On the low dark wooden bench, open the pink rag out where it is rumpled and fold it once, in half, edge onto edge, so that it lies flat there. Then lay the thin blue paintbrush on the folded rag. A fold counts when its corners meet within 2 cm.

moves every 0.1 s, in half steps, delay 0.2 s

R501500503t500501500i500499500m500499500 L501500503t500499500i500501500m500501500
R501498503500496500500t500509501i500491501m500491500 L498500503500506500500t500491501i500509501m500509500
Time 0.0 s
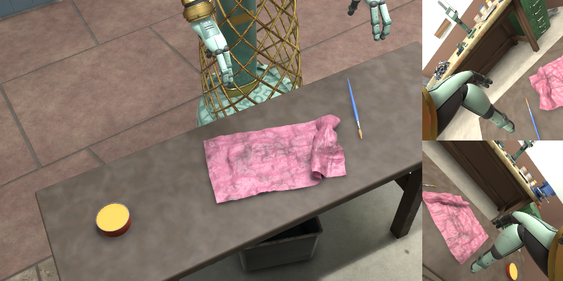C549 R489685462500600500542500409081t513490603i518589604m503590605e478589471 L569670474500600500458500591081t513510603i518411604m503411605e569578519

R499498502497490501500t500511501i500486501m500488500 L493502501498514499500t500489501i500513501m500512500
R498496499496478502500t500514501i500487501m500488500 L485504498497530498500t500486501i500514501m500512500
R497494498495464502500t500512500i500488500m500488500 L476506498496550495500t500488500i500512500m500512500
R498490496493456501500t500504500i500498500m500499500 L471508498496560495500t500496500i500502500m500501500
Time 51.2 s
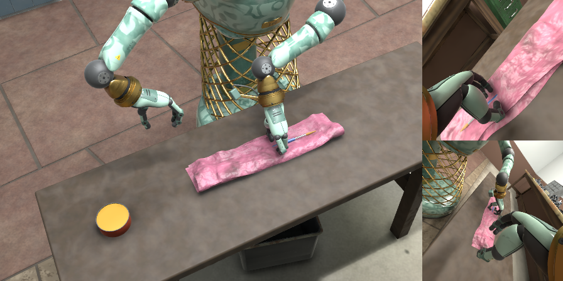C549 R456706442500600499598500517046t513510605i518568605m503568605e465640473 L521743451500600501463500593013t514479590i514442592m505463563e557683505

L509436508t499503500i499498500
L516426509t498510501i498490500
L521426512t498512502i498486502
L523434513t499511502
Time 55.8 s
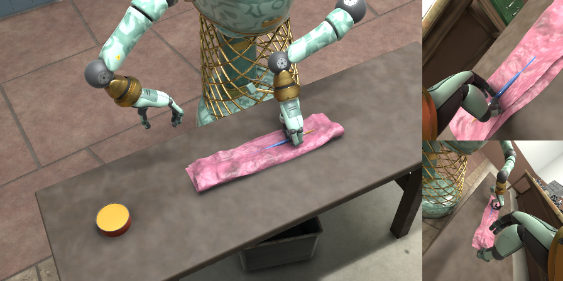C549 R456706442500600499598500517046t513510605i518568605m503568605e465640472 L531743456500600500464500593000t514471591i516455593m505463562e569683506

Lm500500497
hold
Lm500500497
hold
L502498504
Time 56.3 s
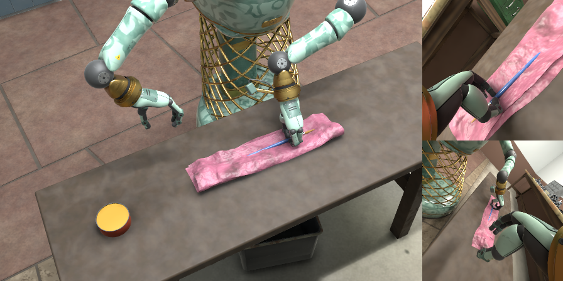C549 R456706442500600499598500517046t513510605i518568605m503568605e465640472 L531743456500600500464500593000t515471591i516455592m505463558e569683506

L509496505m500500498
L514490508
L517484510
L516480509
L509480505
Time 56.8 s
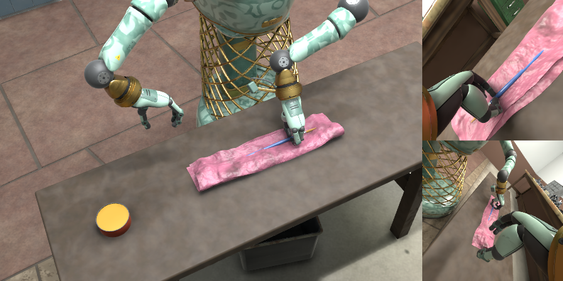C549 R456706442500600499598500517046t513510605i518568605m503568605e465640472 L532742456500600500464500593000t515471591i516455592m505463555e571682506

L503482502
L503486502
hold
L501496503
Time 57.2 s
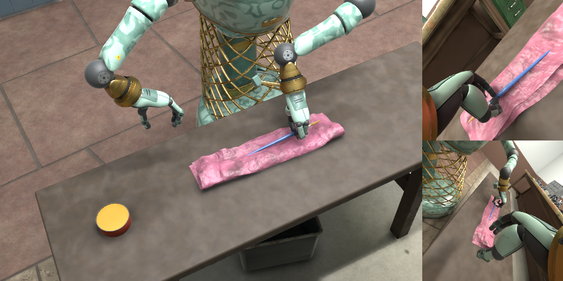C549 R456706442500600499598500517046t513510605i518568605m503568605e465640472 L534738457500600500464500593000t515471591i516455592m505463555e574679506

hold
hold
hold
L501500503499500506500t500493497i501507496m500499499
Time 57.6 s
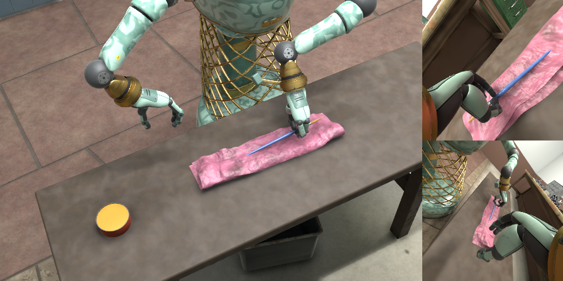C549 R456706442500600499598500517046t513510605i518568605m503568605e465640472 L534737457500600500464500593000t515471591i516455592m505463555e574678506

L501498503495500513500t501492496i502508495
L502498501491500520500m500499498
L503498502491500525500e533520514
L502496504490498526500
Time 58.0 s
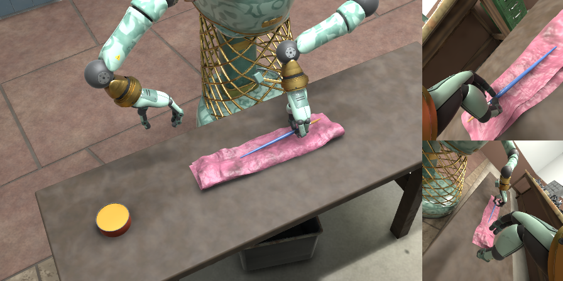C549 R456706442500600499598500517046t513510605i518568605m503568605e465640472 L534737457496600498464500593000t515471591i516455592m505463554e576679506

L501496503490498526500
L501498503491500520500
L501500503495500513500
L501500503
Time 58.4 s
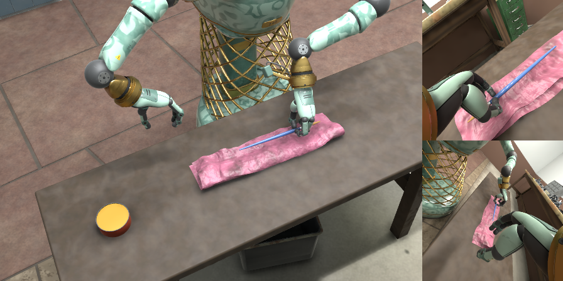C549 R456705442500600499598500517046t513510605i518568605m503568605e465640472 L534736457477597491463500593000t515471591i516455592m505462553e584682510

hold
hold
L493502501501494498500
L484504500503486495500
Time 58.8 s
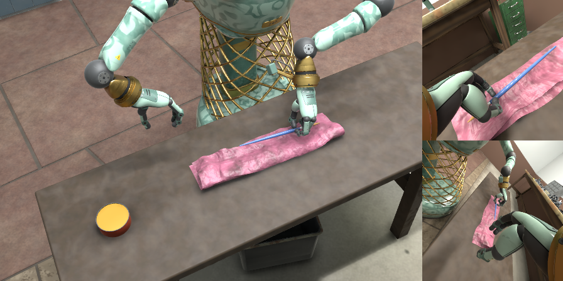C549 R456706442500600499598500517046t513510605i518568605m503568605e465640472 L534736457471595489463500593000t515471591i516455592m505462553e586683511

L477506501502476492500
L469508501503472490500
L469512501505474491500
L474516501504478493500
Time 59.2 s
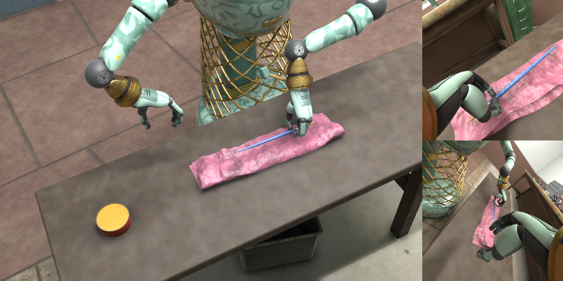C549 R456706442500600499598500517046t513510605i518568605m503568605e465640472 L531737457476596488454500589000t515471591i516455592m505462553e580684509

L485518503
L495518502
L499514502500500500500
L501508503
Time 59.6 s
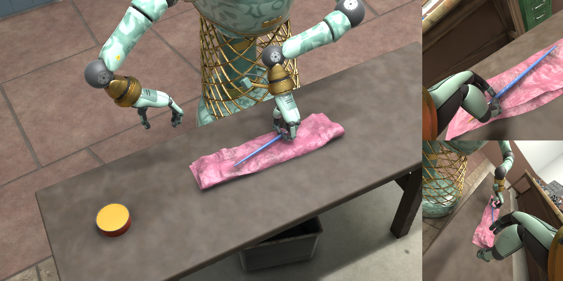C549 R456706442500600499598500517046t513510605i518568605m503568605e465640472 L525741457483598487441500581000t515471591i516456592m505462553e568686506

hold
hold
hold
hold
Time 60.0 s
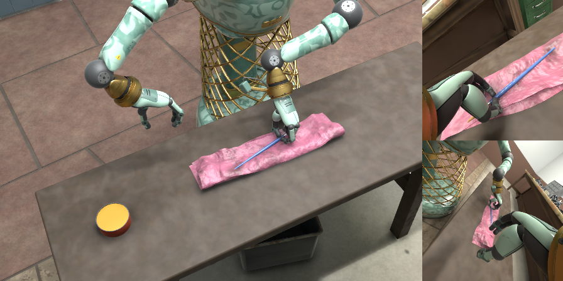C549 R456706442500600499598500517046t513510605i518568605m503568605e465640472 L525743457483598487441500580000t515471591i516456592m505462553e567687507

hold
Li501507496
Lt500497498i500503498
Lt500501500i500499500
Lt500502500i500498500
Lt500503500i500497500
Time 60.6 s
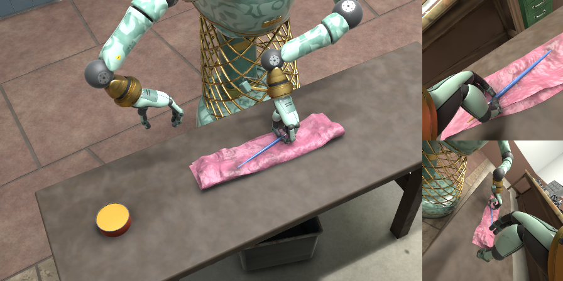C549 R456706442500600499598500517046t513510605i518568605m503568605e465640472 L525743457483598487441500580000t515471591i516455592m505462553e567687507

Lt500505500i499496500
Lt500508501i499489500m500501504
Lt500504500m500502506
Lm500501506
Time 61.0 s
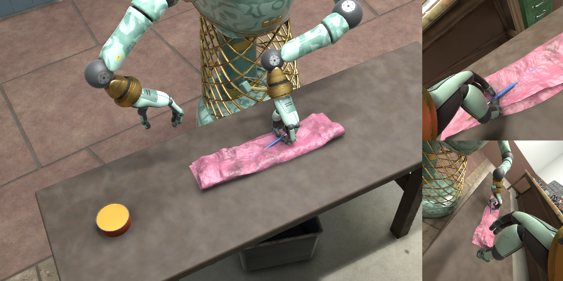C549 R456706442500600499598500517046t513510605i518568605m503568605e465640472 L525743457483598487441500580004t515474591i515453592m505462553e567687507

Lm500500505
Lm500500504
hold
hold
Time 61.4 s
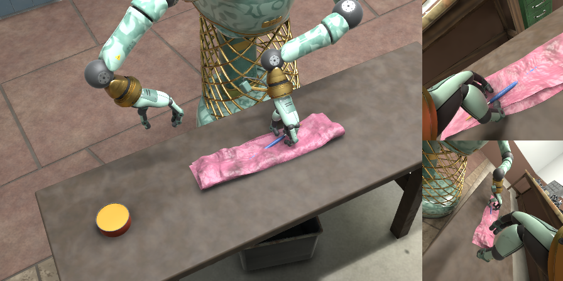C549 R456706442500600499598500517046t513510605i518568605m503568605e465640472 L525743457483598487441500580012t515478591i515443592m505464559e567687507

L500498500
L502496501
L501488503
L501476503
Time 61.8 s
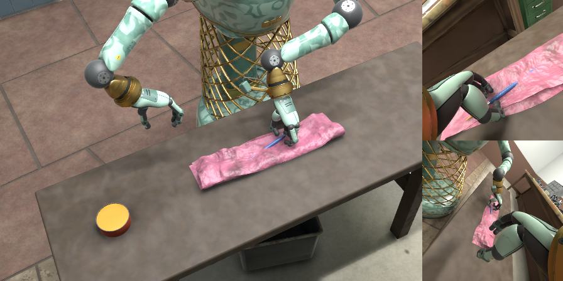C549 R456706442500600499598500517046t513510605i518568605m503568605e465640472 L525743456483598487441500581012t515478591i515443592m505464562e567687507

L506454506
L514434512t499501500i499499500e525472496
L529426521t498509500i498491499e539470499
L541432530t498513503i498485502
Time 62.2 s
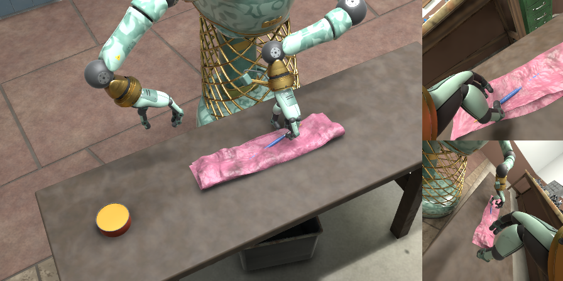C549 R456706442500600499598500517046t513510605i518568605m503568605e465640472 L526735457483598487441500581012t515478591i515443592m505464562e569684506

L550440538t499511502
L555444541t500508502
L552450539
L546458533t500503500
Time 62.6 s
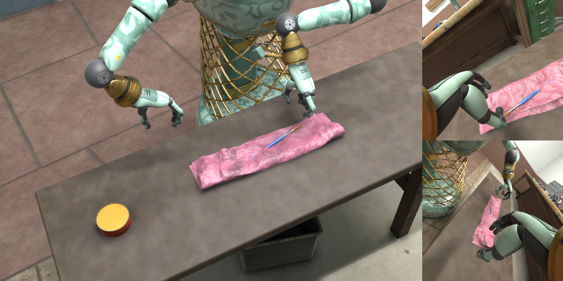C549 R456705442500600499598500517046t513510605i518568605m503568605e465640472 L535721464482598487441500581031t513490593i512429594m505464562e580677507

L535468527
L524480518e521494512
L513490510e506504506
Le502502501
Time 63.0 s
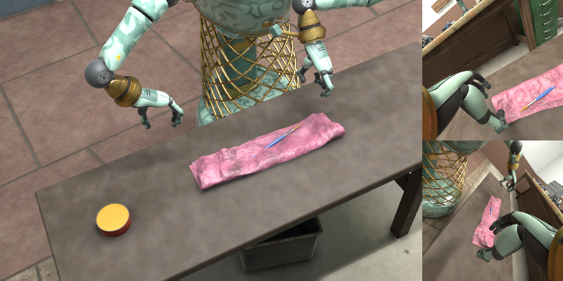C549 R456706442500600499598500517046t513510605i518568605m503568605e465640472 L544712470483598487441500581035t513493593i512428594m505464562e591671511

hold
hold
hold
hold
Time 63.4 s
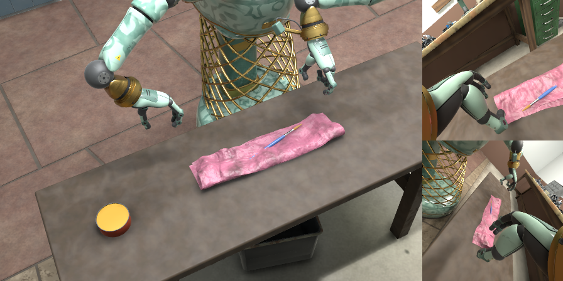C549 R456706442500600499598500517046t513510605i518568605m503568605e465641473 L545712470483598487441500581035t513493593i512428594m505464562e592671512

hold
hold
hold
hold
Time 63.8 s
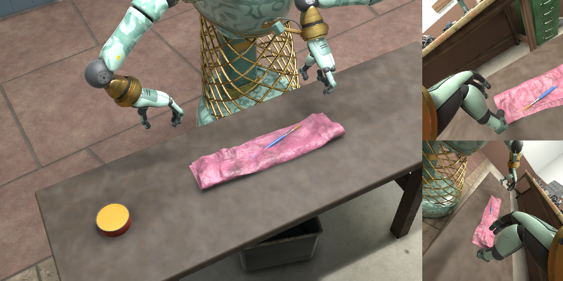C549 R456706442500600499598500517046t513510605i518568605m503568605e465640473 L545712470483598487441500581035t513493593i512428594m505464562e592671512

hold
hold
hold
hold
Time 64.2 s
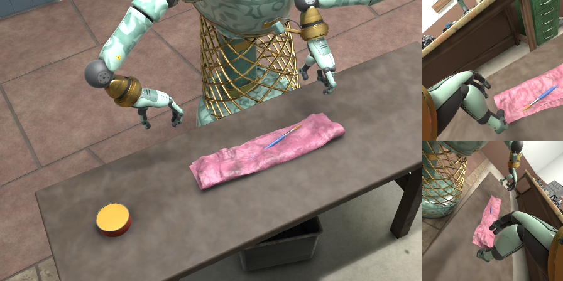C549 R456706442500600499598500517046t513510605i518568605m503568605e465640473 L545712470483598487441500581035t513493593i512428594m505464562e592671512

done
